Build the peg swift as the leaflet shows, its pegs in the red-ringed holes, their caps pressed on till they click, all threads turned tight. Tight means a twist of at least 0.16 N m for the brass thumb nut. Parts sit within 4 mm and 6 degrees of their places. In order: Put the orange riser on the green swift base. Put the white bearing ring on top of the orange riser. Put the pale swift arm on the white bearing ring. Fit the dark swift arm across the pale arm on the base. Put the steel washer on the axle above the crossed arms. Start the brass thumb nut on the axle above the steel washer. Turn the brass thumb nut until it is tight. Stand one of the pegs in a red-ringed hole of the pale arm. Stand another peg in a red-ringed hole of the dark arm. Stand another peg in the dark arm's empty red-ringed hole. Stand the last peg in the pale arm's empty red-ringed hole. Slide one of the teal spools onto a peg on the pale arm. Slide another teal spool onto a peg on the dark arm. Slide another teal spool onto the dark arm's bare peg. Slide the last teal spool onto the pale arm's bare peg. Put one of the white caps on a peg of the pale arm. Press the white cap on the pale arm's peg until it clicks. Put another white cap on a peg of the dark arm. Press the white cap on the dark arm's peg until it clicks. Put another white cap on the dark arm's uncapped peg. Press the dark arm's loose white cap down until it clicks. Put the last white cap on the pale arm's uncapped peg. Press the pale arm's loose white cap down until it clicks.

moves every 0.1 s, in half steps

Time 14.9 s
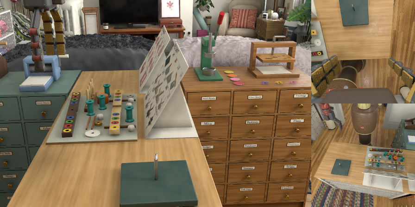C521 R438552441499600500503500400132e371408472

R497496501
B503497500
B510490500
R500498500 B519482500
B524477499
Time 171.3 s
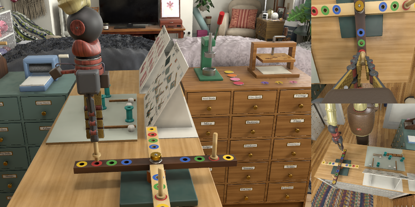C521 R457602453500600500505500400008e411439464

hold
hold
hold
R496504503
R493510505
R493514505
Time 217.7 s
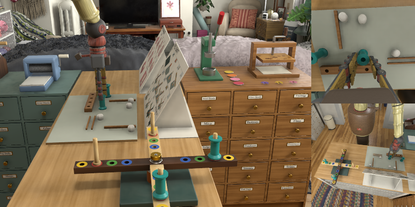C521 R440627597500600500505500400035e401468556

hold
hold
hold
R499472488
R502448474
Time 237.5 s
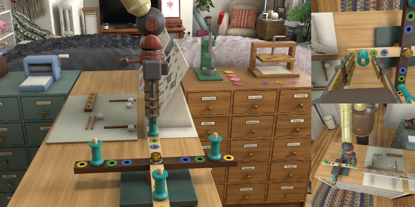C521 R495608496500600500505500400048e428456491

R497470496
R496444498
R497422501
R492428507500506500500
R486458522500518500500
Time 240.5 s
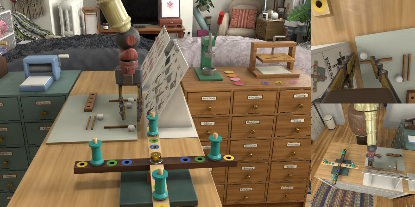C521 R475627540500600500400500505042e424467520

hold
hold
hold
R496512500
R493526501
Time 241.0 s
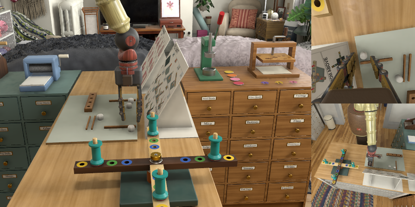C521 R474628540500600500400500505042e424467521

R494538499
R498536499502500501471
R497530496
R499520497
R498508499
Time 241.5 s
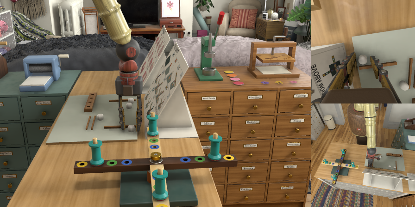C521 R474637540499600500400499505042e426475521

R496502498
hold
hold
hold
hold
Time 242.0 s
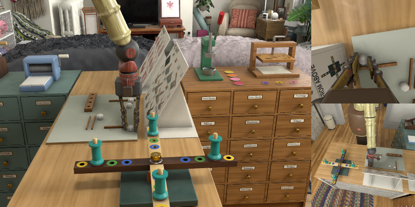C521 R474638540499600500400499505024e426475521

hold
R498470499
R498442499
R498406499
R496392496
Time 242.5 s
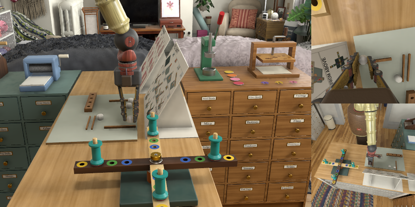C521 R474625540500600501400500505023e424467521

R499386493500498500500
R502396483
R508414457499492502500
R516432429499484502500
R520452403499478502500
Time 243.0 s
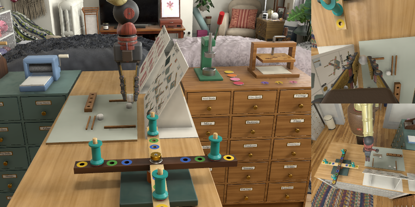C521 R476604531500600501400500497023e418448513

R522464390500474500500
R520476385498470499500
R521480387498466499500
R521484392498462499500
R522486395498460499500
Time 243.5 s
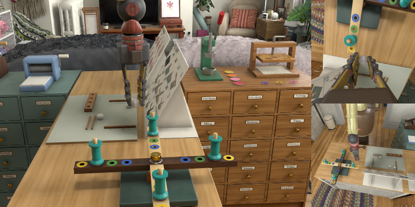C521 R482599503500600501405500469023e419444496

R519490400498460499500
R517490405498460499500
R516488412498460499500
R517488414498460499500
R516490416497460501500
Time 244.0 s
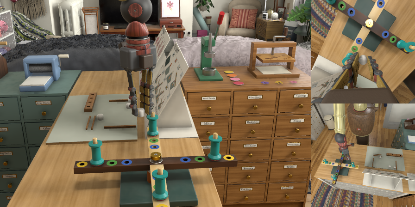C521 R487597480500600501422501438023e421444483

R516490416497460501500
R517490414498460499500
R517488412500460500500
R516488407500460500500
R517488403498460499500
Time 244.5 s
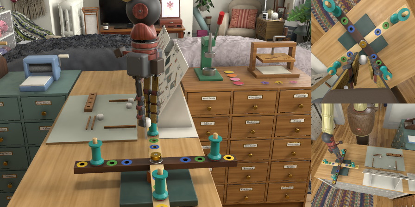C521 R491595457499600501448500414023e422446470

R518488397498462499500
R521486392498462499500
R523486388498464499500
R523488388498468499500
R520496389498472499500
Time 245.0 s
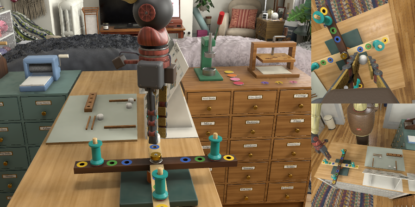C521 R497593430500600501477501403023e423451456

R519504395498476499500
R514520424498482499500
R508526457498490499500
R502520487
hold
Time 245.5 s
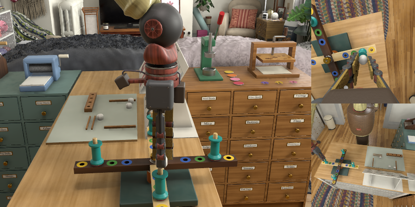C521 R500598415499600501488501401023e425460446

hold
hold
hold
hold
hold
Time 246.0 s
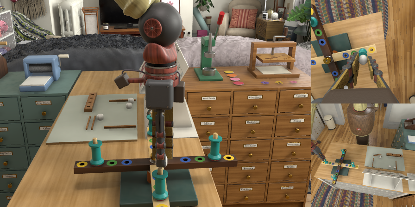C521 R500598415500600500488500401023e425460446

R497496505
hold
hold
hold
hold
R495504502
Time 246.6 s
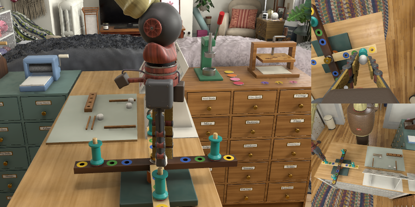C521 R500598416500600500488500401023e425460447

R492510503
R491514504
R496510503
R498508504
R499506502
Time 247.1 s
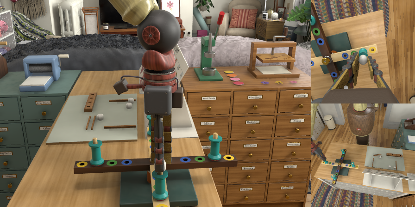C521 R499601416500600500488500401023e426462446

R496502503
hold
R496496503
hold
hold
R499498502
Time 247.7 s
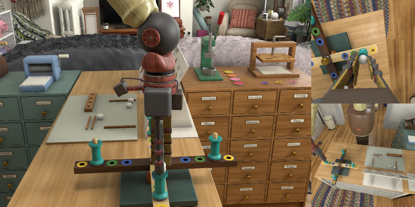C521 R499602416500600500488500401023e426462446

R497502501
R497506496504500500500
R496510494509500500500
R496512494509500500500
R497512496507500499500
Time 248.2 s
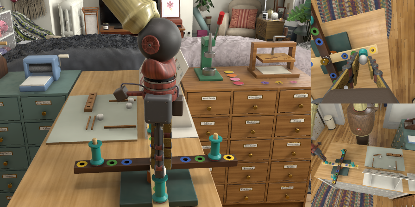C521 R499604415499600504487504401023e426465444

R497508501
R495510502
R494512504502500501500
R494516504
R493518505
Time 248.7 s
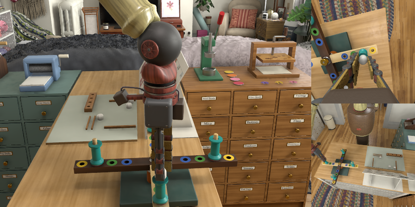C521 R500605414500600507488507401024e426467442

R493520505
R493520505
R491518504502500501500
hold
R491512504
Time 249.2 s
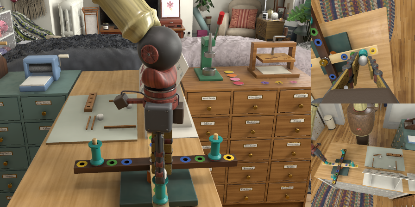C521 R500607414500600508488508401023e427469442

hold
hold
R495508506497500501500
R495504506
R495500506
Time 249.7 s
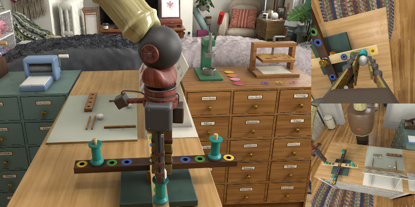C521 R500607414500600507488507401023e427468442

R496498504497500501500
R496496504
R496494504496500500500
R495490509494500499500
R495486511492500498500
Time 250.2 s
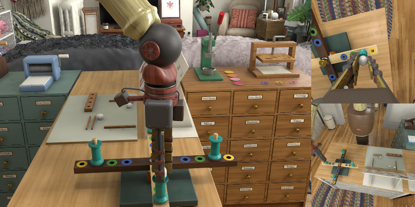C521 R500606415500600505487504401023e426466444

R496480512492500498500
R498480508
R497484505497500501500
hold
hold
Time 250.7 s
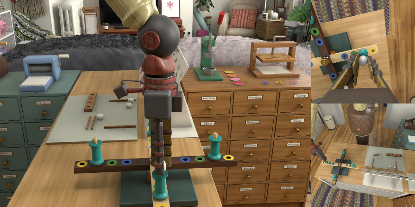C521 R499603416500600501488501401023e426463446

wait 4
R496496503
hold
hold
hold
R497498501
R497500501
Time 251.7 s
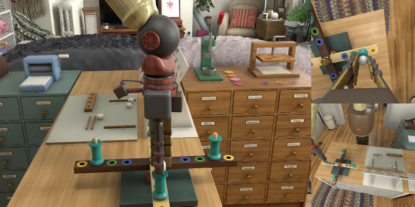C521 R499603416500600501488501401023e426463446

hold
hold
hold
R496496503498500499510
R496496503498500499508
hold
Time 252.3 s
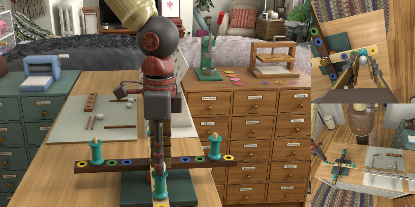C521 R499604416500600500488500401023e426463446

hold
hold
hold
hold
hold
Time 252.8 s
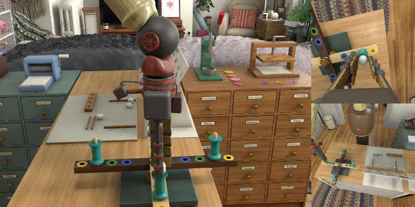C521 R499604416500600500488500401031e426463446

R497492501
R496472503
R496454503
R496458503
hold
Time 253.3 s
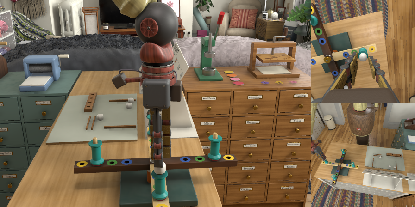C521 R499598416501600500488500401031e424458447

hold
R500498500500500500469
R499496502
hold
hold
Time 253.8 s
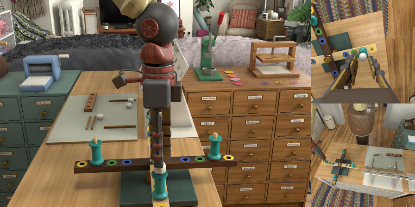C521 R499598416500600500488500401031e424458447

hold
hold
hold
hold
hold
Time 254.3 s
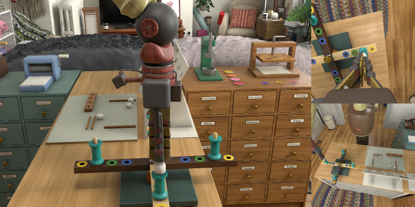C521 R499598416500600500488500401000e424458447

hold
hold
R497500501
R497506501502500501500
R499512497506500501500
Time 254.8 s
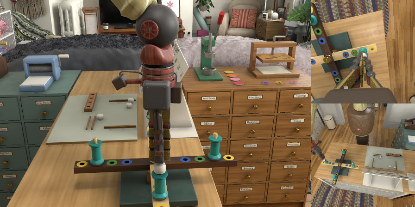C521 R499599416500600501487501401000e425459447

R499514493509500500500
R497514492509500500500
R496512496
R495512502504500500500
R494514504
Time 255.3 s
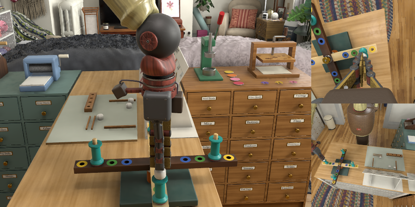C521 R499602415500600507487507401000e425463443

R494520504
R494524504502500501500
R491526504
R490528506504500502500
hold
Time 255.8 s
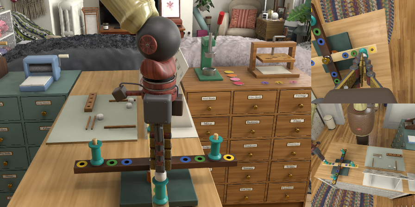C521 R499603414500600508488508401000e426466442

hold
hold
R489522508
R489516508499500502500
R489512508
R489508508
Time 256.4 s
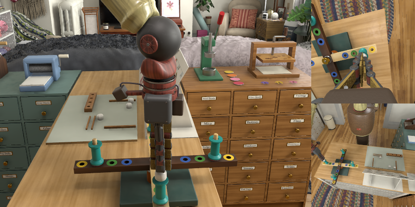C521 R499603414500600507488507401000e426466442

R492504507499500502500
R492498507
R492496507497500501500
R495494506
R495492506
